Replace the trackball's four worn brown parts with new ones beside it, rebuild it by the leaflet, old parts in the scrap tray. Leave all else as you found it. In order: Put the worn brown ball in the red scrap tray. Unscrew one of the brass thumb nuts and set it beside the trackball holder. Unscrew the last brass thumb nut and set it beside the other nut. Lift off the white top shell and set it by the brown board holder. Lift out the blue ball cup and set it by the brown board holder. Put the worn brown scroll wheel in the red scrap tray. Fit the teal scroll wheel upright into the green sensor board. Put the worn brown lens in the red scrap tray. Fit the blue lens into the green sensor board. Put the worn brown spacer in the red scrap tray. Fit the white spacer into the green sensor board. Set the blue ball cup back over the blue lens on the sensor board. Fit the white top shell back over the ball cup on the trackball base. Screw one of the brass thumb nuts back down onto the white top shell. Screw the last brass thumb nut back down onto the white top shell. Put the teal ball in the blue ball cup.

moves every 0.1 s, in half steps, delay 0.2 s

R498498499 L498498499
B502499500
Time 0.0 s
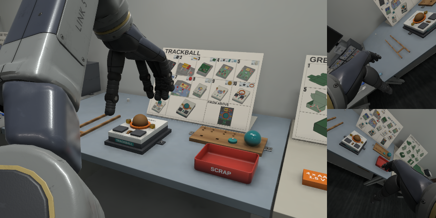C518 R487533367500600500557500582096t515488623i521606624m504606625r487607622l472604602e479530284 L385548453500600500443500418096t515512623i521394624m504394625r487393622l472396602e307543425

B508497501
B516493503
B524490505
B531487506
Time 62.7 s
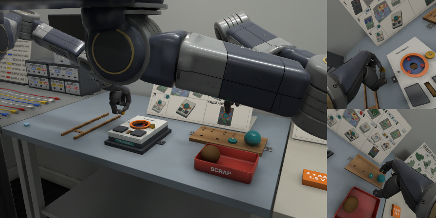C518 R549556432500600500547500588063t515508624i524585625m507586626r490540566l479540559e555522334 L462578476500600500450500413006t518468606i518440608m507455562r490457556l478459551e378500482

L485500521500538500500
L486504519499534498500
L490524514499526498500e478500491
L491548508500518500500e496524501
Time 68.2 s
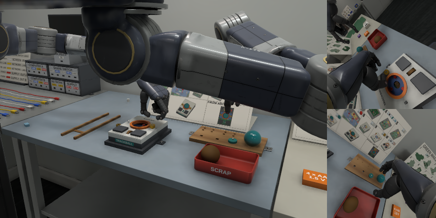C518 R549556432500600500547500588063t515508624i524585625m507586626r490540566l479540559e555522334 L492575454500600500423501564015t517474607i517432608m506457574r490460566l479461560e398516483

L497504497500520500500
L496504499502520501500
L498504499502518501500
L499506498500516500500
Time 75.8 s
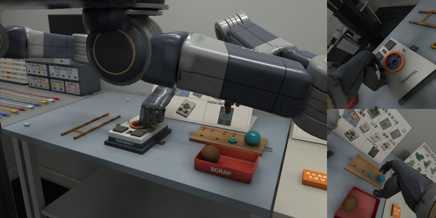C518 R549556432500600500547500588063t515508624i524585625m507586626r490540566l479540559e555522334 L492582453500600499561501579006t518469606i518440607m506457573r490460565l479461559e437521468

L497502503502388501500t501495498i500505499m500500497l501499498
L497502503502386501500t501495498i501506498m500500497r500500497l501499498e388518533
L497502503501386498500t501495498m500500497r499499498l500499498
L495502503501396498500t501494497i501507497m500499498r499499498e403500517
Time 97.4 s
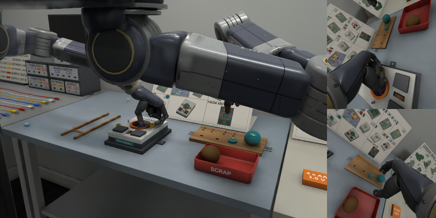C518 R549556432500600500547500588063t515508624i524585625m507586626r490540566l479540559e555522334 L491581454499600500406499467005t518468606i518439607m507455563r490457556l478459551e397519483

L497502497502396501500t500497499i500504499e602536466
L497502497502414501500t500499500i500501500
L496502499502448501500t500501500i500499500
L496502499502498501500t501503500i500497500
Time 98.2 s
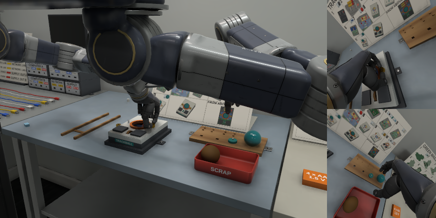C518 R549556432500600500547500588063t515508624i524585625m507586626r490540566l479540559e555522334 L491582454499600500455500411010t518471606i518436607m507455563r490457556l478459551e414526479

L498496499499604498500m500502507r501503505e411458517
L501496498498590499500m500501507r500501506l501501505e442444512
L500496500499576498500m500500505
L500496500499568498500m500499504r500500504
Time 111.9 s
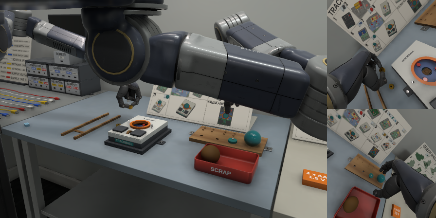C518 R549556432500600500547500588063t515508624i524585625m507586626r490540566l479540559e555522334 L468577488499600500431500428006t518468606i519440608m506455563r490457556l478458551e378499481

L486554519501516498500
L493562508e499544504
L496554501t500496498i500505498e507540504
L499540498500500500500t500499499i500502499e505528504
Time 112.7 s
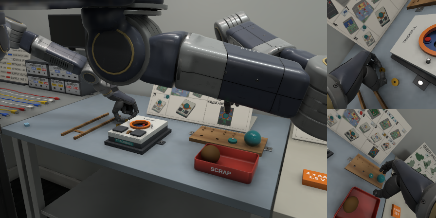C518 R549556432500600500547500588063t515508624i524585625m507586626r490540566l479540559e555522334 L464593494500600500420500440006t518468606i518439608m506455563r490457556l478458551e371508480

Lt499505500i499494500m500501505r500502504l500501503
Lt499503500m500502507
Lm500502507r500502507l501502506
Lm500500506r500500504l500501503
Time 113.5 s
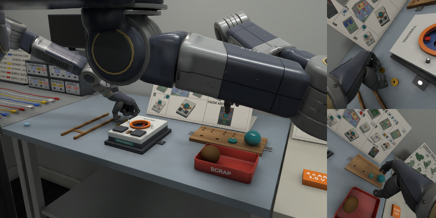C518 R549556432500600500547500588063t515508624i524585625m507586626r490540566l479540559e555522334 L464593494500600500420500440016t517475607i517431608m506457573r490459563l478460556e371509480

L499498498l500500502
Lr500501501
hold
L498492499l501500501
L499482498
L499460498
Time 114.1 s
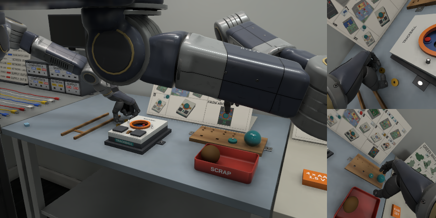C518 R549556432500600500547500588063t515508624i524585625m507586626r490540566l479540559e555522334 L464593494500600500420500440016t517475607i517431608m506457574r490460566l478461559e371508480

L499436498
L502418492500506500500e500430492
L505410483500514500500e493428488
L509422471500522500500e484466489
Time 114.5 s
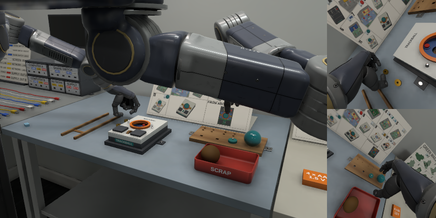C518 R549556432500600500547500588063t515508624i524585625m507586626r490540566l479540559e555522334 L464583494500600500420500440016t517475607i517431608m506457574r490460566l479461560e370499479

L511452464500528500500e489494495
L515476458500534500500
L515490457498536499500
L516498455498536499500
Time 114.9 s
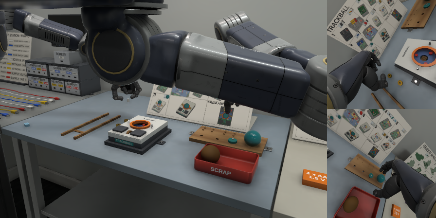C518 R549556432500600500547500588063t515508624i524585625m507586626r490540566l479540559e555522334 L466569488500600501412500452016t517475607i517431608m506457574r490460566l479461560e368494478

L514500454500536500500
L514500454500536500500
L516500455500536500500e512518508
L515500457500536500500e514520508
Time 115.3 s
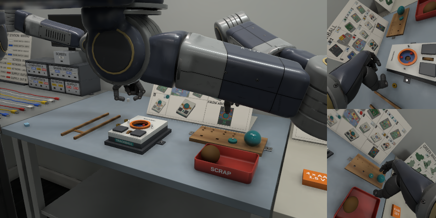C518 R549556432500600500547500588063t515508624i524585625m507586626r490540566l479540559e555522334 L470568479500600500402500478016t517475607i517431608m506457574r490460566l479461560e369496478

L513500456500536500500e514522508
L514498454498536499500e516526509
L513498456498536499500e522528509
L515500457500536500500e526530510
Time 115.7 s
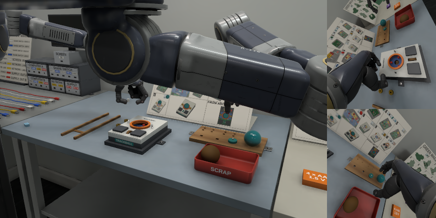C518 R549556432500600500547500588063t515508624i524585625m507586626r490540566l479540559e555522334 L473568469500600500400500505016t517475607i517431608m506457574r490460566l479461560e372500480

L515500457500536500500e531526509
L513502458500534500500e527522508
L510506466500528500500e527522506
L507512477500518500500e522522504
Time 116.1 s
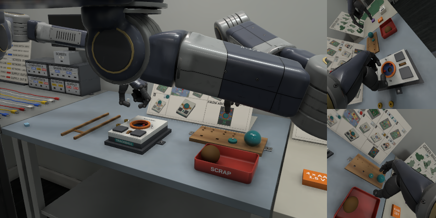C518 R549556432500600500547500588063t515508624i524585625m507586626r490540566l479540559e555522334 L477568460500600500405500532016t517475607i517431608m506457574r490460566l479461560e377505482

L502520488500510500500e508518502
L497520495e504510501
L499510498
hold
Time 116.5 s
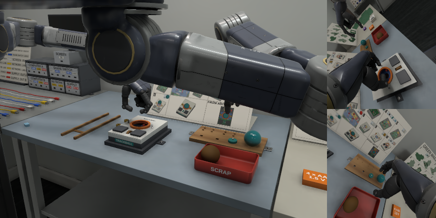C518 R549556432500600500547500588063t515508624i524585625m507586626r490540566l479540559e555522334 L479571455499600500411499546016t517475607i517431608m506457574r490460566l479461560e381509483

hold
hold
Lt500501501i500497501m500500501
Lt500511510i499484506m499495512r500500504l500501501
Lt500531515i500461507m498475534r498491529l500501514
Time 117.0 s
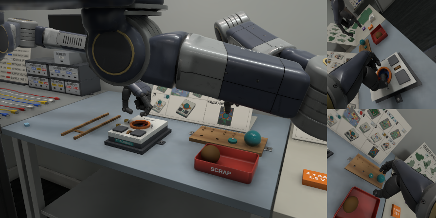C518 R549556432500600500547500588063t515508624i524585625m507586626r490540566l479540559e555522334 L479573454499600500411499546016t517475607i517431608m506457574r490460566l479461560e382509483

Lt499549506i503451501m498435538r496457548l497481540
Lt497549490i505457492m499422521r494425538l492439540
Lt497532486i504475491m500441502r497425514l490418512
Lt499516489m500473494r502453495l492432484
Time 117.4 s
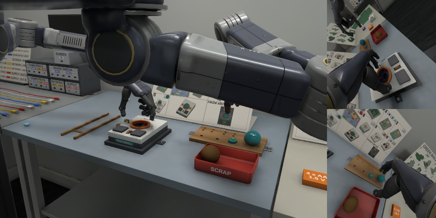C518 R549556432500600500547500588063t515508624i524585625m507586626r490540566l479540559e555522334 L479573454499600500411499546096t517513620i518387614m504417615r487440607l478456589e382509483

Lm500489495r503477490l498468480
Lr502488493l500491490
L498506499t500495504i500505504m500502502r500498500l502501501
L498520501501500498500m500504504
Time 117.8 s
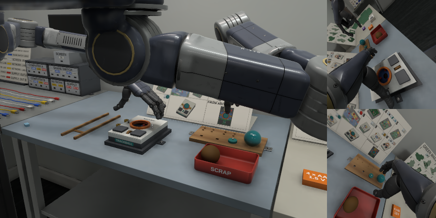C518 R549556432500600500547500588063t515508624i524585625m507586626r490540566l479540559e555522334 L479573454499600500411499546096t515537607i521370607m504371609r488372606l469377585e382509483

L496536501i500504504
L496550499t500498501i500501501m500499500
L498548499i500502502m500503502r500503503l501502502
L498536499t500493506i500510508m500511509r500511508l501509508e502520499
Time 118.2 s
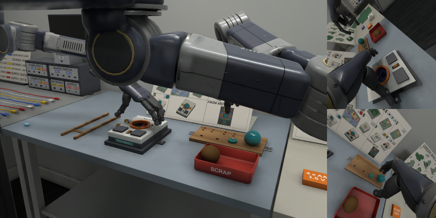C518 R549556432500600500547500588063t515508624i524585625m507586626r490540566l479540559e555522334 L478580455500600500411500546096t515531611i521375611m504374612r487374609l471379588e382514483

L498522499t500490507i500512509m500512509r500512509l501509509e504510499
Lt500490506i500513508m500512508r500513508l501509508e500504500
L499502498t500497503i500504502r500506503l500509507
Lt500503498i500504502m500501500r500502500l500506504
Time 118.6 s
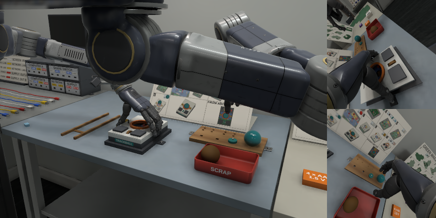C518 R549556432500600500547500588063t515508624i524585625m507586626r490540566l479540559e555522334 L479585455500600500411500546096t515526615i521383618m504385621r487385617l472388596e382517482

L496502499t500499500i500505502r500501500
Lr501500500
Lt500495502i500506503m500502501r501499500l500501501
L496496499t499495502m500504502l500502502
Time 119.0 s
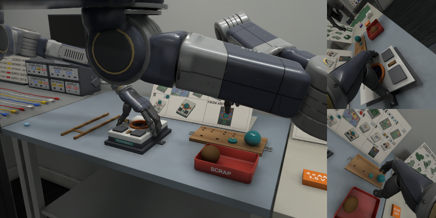C518 R549556432500600500547500588063t515508624i524585625m507586626r490540566l479540559e555522334 L479585455501600500411500546096t515527615i521385619m504386621r487386617l472394601e382517482

L496486499500502500500t499497501i501507503r500501500
L498476499r500502501
L498470499500500500500i500507503
L496468499e498480501
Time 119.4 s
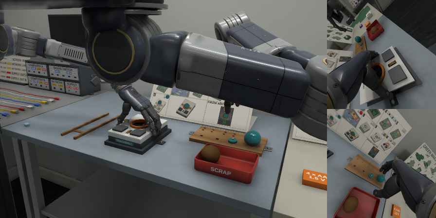C518 R549556432500600500547500588063t515508624i524585625m507586626r490540566l479540559e555522334 L479583455500600500412500547096t515524616i521385619m504387622r488386617l472396602e382516482

L496466499e498478501
L489460503e490480499
L472450508e470478495
L449454518e445486488
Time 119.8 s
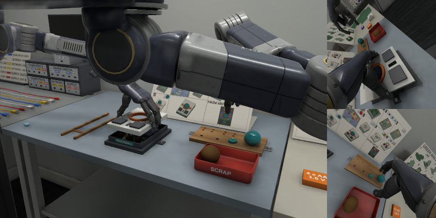C518 R549556432500600500547500588063t515508624i524585625m507586626r490540566l479540559e555522334 L478576455500600500412500547096t515524616i521385619m504387622r488386618l472396602e381512483

L421474526e415500477
L404492534e406508465
L399500536e406512457
L399500536e408510451
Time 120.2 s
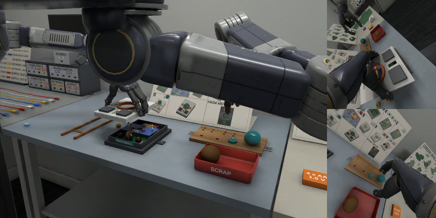C518 R549556432500600500547500588063t515508624i524585625m507586626r490540566l479540559e555522334 L465570460501600500412500547096t515524616i521385619m504387622r488386618l472396602e369510480

Re503500503 L400500535r500502501e417510444
L402504535e424514441
L404518534e436514443
L419540528e454526453
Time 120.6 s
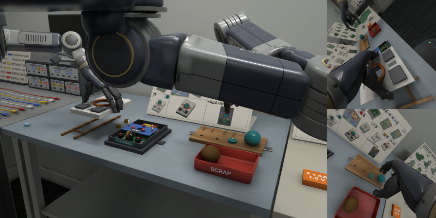C518 R549555432500600500547500588063t515508624i524585625m507586626r490540566l479540559e555521334 L441570469501600500412501547096t515524616i521385620m504387622r488386618l472396602e344513466

L444558519e476532470
L469558512e490528484
L488542505e499518496
L496522501
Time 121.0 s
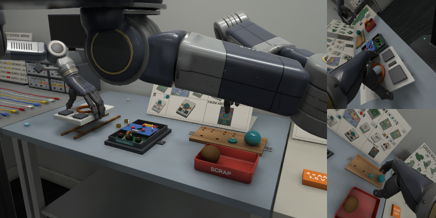C518 R549556432500600500547500588063t515508624i524585625m507586626r490540566l479540559e555521334 L429580474501600500412501547096t515524616i521385620m504387622r488386618l472396602e338518458

L499508498i500505502m500502500r500503501
hold
hold
hold
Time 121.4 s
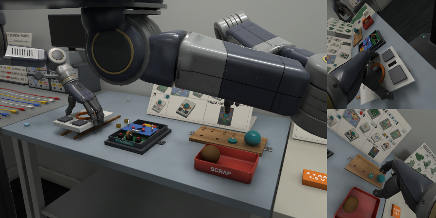C518 R549556432500600500547500588063t515508624i524585625m507586626r490540566l479540559e555521334 L428584474500600500412500547096t515524616i521385619m504387622r488387618l472396602e337521457

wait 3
L502512499
L504524499499498498500t498499501i500504502r500502501
L502526499t499500500i500501500m500501500r500501500
L501520498t500501499i500499499m500499499r500499499l500499500
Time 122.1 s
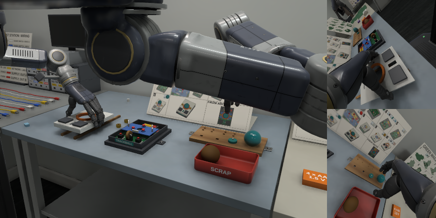C518 R549556432500600500547500588063t515508624i524585625m507586626r490540566l479540559e555521334 L428587474501600499411501546096t515524616i521385619m504387622r488387618l472396602e338523458

L499510498t500502498i500498498m500498498r500498498l500498498
L499502498t498503498i500497498m500496498r500496498l500496497
Lt500505497i500496497m500496497r500495497l500493495
Lt500506496i500494495m500492494r500492494l500488491
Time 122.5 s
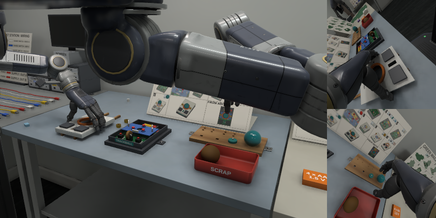C518 R549556432500600500547500588063t515508624i524585625m507586626r490540566l479540559e555521334 L429590474501600499411502546096t515526615i521383617m504384620r488384616l472396603e338525457

Lt501502498m500494495r500494495
Lt500499501i500498498m500496497
Ll499495496
L501490498l499495496
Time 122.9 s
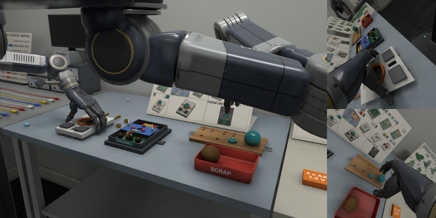C518 R549556432500600500547500588063t515508624i524585625m507586626r490540566l479540559e555521334 L429590474501600499411502546096t515530612i521377613m504377615r488377611l472386595e338525457

L500478500l499496496
L498464499e499480504
L499452498e498468506
L499442498
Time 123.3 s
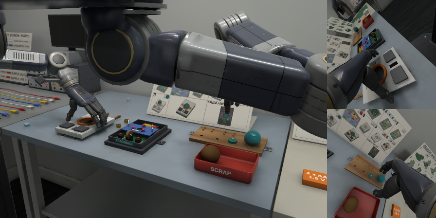C518 R549556432500600500547500588063t515508624i524585625m507586626r490540566l479540559e555521334 L429587474501600499411502546096t515529614i521378613m504377615r488377611l472383592e338524457

L499440498
L499452498
L501470498
L498486499
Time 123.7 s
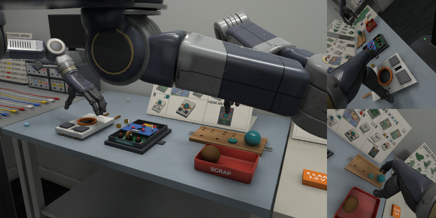C518 R549556432500600500547500588063t515508624i524585625m507586626r490540566l479540559e555521334 L429574474501600499411501546096t515529614i521378613m504377615r488377611l472383592e337517458

hold
hold
hold
L501500498i500501501
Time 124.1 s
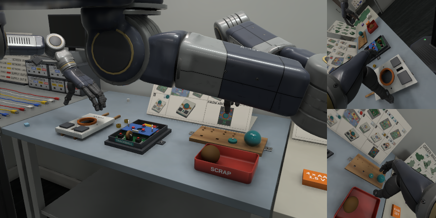C518 R549556432500600500547500588063t515508624i524585625m507586626r490540566l479540559e555521334 L428572474501600499411502546096t515529614i521378613m504377615r488377611l472383593e337516458

Lt500496502i501504504m500503502r500509504l499499499
Lt502491506i502510508m501508506r499541506l501519511
Lt501487508i503514509m502513509r501575481l504556509
Lt499487507i502513507m502513508r502570456l507575483
Lt500491504m501510505r504540452l506556456
Lt499495502
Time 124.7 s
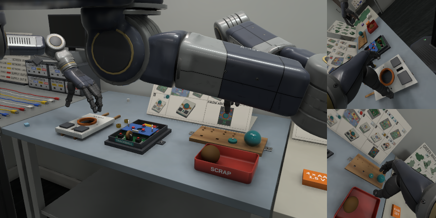C518 R549556432500600500547500588063t515508624i524585625m507586626r490540566l479540559e555521334 L429572474501600499411501546096t516519620i523389622m505387622r487438607l473421606e337516458

Lt500498501l501503482
Ll501500497
Lr500500498l501500498
L501498496500498500500t500492501i500513501m500509500l500499497
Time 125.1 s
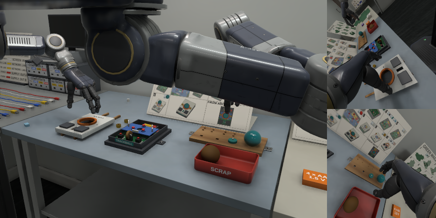C518 R549556432500600500547500588063t515508624i524585625m507586626r490540566l479540559e555521334 L429572474501600499411502546096t515512623i524394624m506394625r490460568l479462563e337516458

L507498496500494500500t500488501i500516501m500512500
L516498494500486500500t500488501i500514501m500512500e503486505
L528496492499476502500t500493500m500505500e504484507
L537494488499468502500t500494500m500505500e507482511
L542494485500464500500t500498500m500501500e512472514
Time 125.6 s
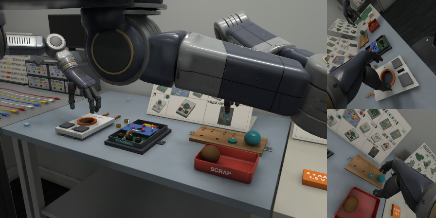C518 R549556432500600500547500588063t515508624i524585625m507586626r490540566l479540559e555521334 L431572474501600499409502541079t515501624i524409625m506405625r490460566l478461560e337515458

L544496486500462500500t500493501i500504500m500504500r500500498l501500498
L543496488499462502500t500498500i500499500m500501500r500500501l501500500
L544496486499462502500t500494500i500501500m500503500r500500499l500500499
L544494486500462500500t500501500i500498500r500500501l500500501
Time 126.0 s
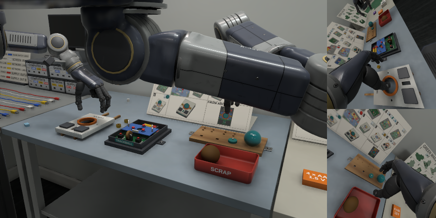C518 R549556432500600500547500588063t515508624i524585625m507586626r490540566l479540559e555521334 L439571471500600499401500516071t515496624i524412626m506409625r490460565l479461559e340509461

L542494485500462500500
L542494485499460502500e557454534
L544494486499460502500
L546494487500460500500
